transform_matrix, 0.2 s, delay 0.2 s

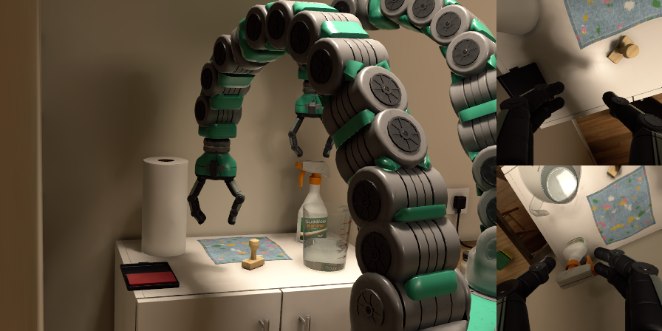R 599 -285 260, 0 -1 -100, 81 59 0, 51, tips 0 -40 146, 12 28 147, -12 28 147. L 623 37 132, 0 0 -100, -81 -59 0, 51, tips 0 40 146, 12 -28 147, -12 -28 147. Camera -335 1024 492, 65 -74 -17, -75 -66 5
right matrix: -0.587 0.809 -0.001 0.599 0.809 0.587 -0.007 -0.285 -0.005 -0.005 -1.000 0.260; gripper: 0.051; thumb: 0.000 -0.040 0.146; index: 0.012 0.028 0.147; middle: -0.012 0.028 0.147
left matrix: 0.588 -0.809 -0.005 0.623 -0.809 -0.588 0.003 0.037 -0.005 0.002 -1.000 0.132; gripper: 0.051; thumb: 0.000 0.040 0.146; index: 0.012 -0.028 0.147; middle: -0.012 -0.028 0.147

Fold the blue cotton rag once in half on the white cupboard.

right matrix: -0.312 0.950 -0.004 0.618 0.950 0.312 -0.003 -0.262 -0.001 -0.004 -1.000 0.228; gripper: 0.031; thumb: 0.000 -0.028 0.146; index: 0.012 0.022 0.147; middle: -0.012 0.022 0.147
left matrix: 0.313 -0.950 -0.001 0.637 -0.950 -0.313 -0.004 0.009 0.003 0.002 -1.000 0.110; gripper: 0.031; thumb: 0.000 0.028 0.146; index: 0.012 -0.022 0.147; middle: -0.012 -0.022 0.147
